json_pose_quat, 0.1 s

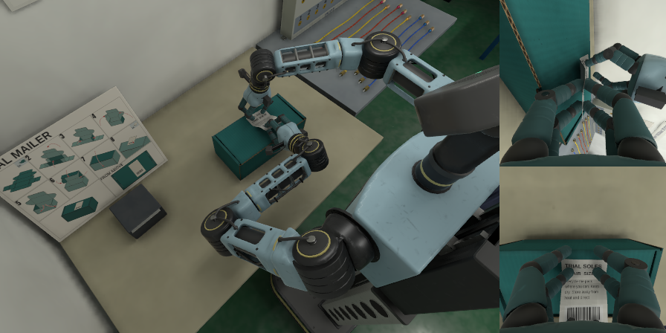R 568 -22 928, 15 0 -99, 0 -100 0, 30, tips 19 -23 131, 19 23 131, -19 23 131, -19 -22 130. L 470 -20 945, 88 -16 -46, 45 -8 89, 0, tips 19 8 131, 19 -5 131, -19 -6 131, -19 6 131. Base. Camera 74 395 1722, 37 -30 -88, -64 -77 -1
{"right": {"position": [0.568, -0.022, 0.928], "rotation": [0.002, -0.997, 0.002, -0.076], "gripper": 0.030, "thumb": [0.019, -0.023, 0.131], "index": [0.019, 0.023, 0.131], "middle": [-0.019, 0.023, 0.131], "ring": [-0.019, -0.022, 0.130]}, "left": {"position": [0.470, -0.020, 0.945], "rotation": [0.401, 0.655, 0.547, 0.334], "gripper": 0.000, "thumb": [0.019, 0.008, 0.131], "index": [0.019, -0.005, 0.131], "middle": [-0.019, -0.006, 0.131], "ring": [-0.019, 0.006, 0.131]}, "base": [0.000, 0.000, 0.000]}

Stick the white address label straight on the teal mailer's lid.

{"right": {"position": [0.568, -0.022, 0.923], "rotation": [0.001, -0.997, 0.002, -0.079], "thumb": [0.019, -0.024, 0.131], "index": [0.019, 0.023, 0.130], "ring": [-0.019, -0.024, 0.131]}, "left": {"position": [0.470, -0.021, 0.946], "rotation": [0.400, 0.655, 0.547, 0.334], "thumb": [0.019, 0.011, 0.131], "index": [0.019, -0.008, 0.131], "middle": [-0.019, -0.009, 0.131], "ring": [-0.019, 0.009, 0.131]}}
